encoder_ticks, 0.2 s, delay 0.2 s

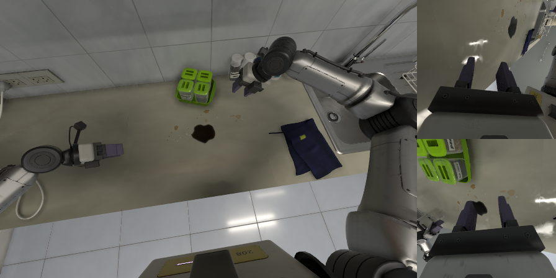R joints 81 47 -79 101 88 -70 64, 570 -185 1000, 21 37 -91, -15 -90 -40, 45. L joints 23 81 -38 121 117 -45 14, 405 301 943, 21 -75 -62, -15 -66 74, 44. Torso joints 309. Base. Camera 215 -8 1432, 36 -5 -93, -14 -99 0
2972,2587,1144,3198,3055,1246,2773,45,2315,2967,1611,3428,3374,1531,2207,44,309,0,0,2048

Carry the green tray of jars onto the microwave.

2909,2599,1152,3216,3010,1399,2824,30,2430,2756,1592,3286,3330,1467,2229,30,308,0,0,2048
